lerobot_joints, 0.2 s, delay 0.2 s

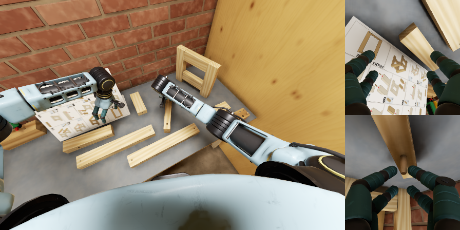R joints 45 -1 -51 61 7 -83 -21, 601 -53 867, 42 -20 -89, 42 91 -1, 15, tips 18 -15 131, 19 16 131, -19 15 131, -19 -15 131. L joints 83 44 -102 91 73 -91 25, 492 283 924, -4 35 -94, -90 39 18, 84, tips 18 50 131, 19 -50 131, -19 -50 131, -19 50 131. Torso joints 764. Base. Camera 122 -8 1448, 51 -7 -86, -13 -99 0
{"right_j1.pos": 44.7, "right_j2.pos": -0.9, "right_j3.pos": -51.1, "right_j4.pos": 61.4, "right_j5.pos": 7.0, "right_j6.pos": -83.2, "right_j7.pos": -21.0, "right_grip.pos": 13, "right_thumb_x.pos": 18.4, "right_thumb_y.pos": -15.3, "right_thumb_z.pos": 130.9, "right_index_x.pos": 18.6, "right_index_y.pos": 15.7, "right_index_z.pos": 131.3, "right_middle_x.pos": -18.6, "right_middle_y.pos": 15.0, "right_middle_z.pos": 130.8, "right_ring_x.pos": -18.6, "right_ring_y.pos": -14.8, "right_ring_z.pos": 130.9, "left_j1.pos": 83.1, "left_j2.pos": 43.9, "left_j3.pos": -101.8, "left_j4.pos": 91.5, "left_j5.pos": 72.6, "left_j6.pos": -90.6, "left_j7.pos": 25.3, "left_grip.pos": 75, "left_thumb_x.pos": 18.4, "left_thumb_y.pos": 50.0, "left_thumb_z.pos": 130.8, "left_index_x.pos": 18.6, "left_index_y.pos": -49.9, "left_index_z.pos": 131.2, "left_middle_x.pos": -18.6, "left_middle_y.pos": -49.7, "left_middle_z.pos": 131.2, "left_ring_x.pos": -18.6, "left_ring_y.pos": 49.7, "left_ring_z.pos": 131.1, "t1.pos": 764.3, "forward.pos": 0.0, "left.pos": 0.0, "turn_left.pos": 0.0}

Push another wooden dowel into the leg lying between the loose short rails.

{"right_j1.pos": 45.7, "right_j2.pos": -0.6, "right_j3.pos": -50.4, "right_j4.pos": 64.2, "right_j5.pos": 7.5, "right_j6.pos": -86.4, "right_j7.pos": -21.6, "right_grip.pos": 13, "right_thumb_x.pos": 18.4, "right_thumb_y.pos": -15.3, "right_thumb_z.pos": 130.9, "right_index_x.pos": 18.6, "right_index_y.pos": 15.4, "right_index_z.pos": 131.3, "right_middle_x.pos": -18.6, "right_middle_y.pos": 15.2, "right_middle_z.pos": 130.7, "right_ring_x.pos": -18.6, "right_ring_y.pos": -15.0, "right_ring_z.pos": 130.9, "left_j1.pos": 83.1, "left_j2.pos": 43.9, "left_j3.pos": -101.8, "left_j4.pos": 91.5, "left_j5.pos": 72.6, "left_j6.pos": -90.6, "left_j7.pos": 25.3, "left_grip.pos": 75, "left_thumb_x.pos": 18.4, "left_thumb_y.pos": 50.5, "left_thumb_z.pos": 130.8, "left_index_x.pos": 18.6, "left_index_y.pos": -50.3, "left_index_z.pos": 131.1, "left_middle_x.pos": -18.6, "left_middle_y.pos": -50.0, "left_middle_z.pos": 131.2, "left_ring_x.pos": -18.6, "left_ring_y.pos": 49.6, "left_ring_z.pos": 131.0, "t1.pos": 764.3, "forward.pos": 0.2, "left.pos": -0.1, "turn_left.pos": 0.0}
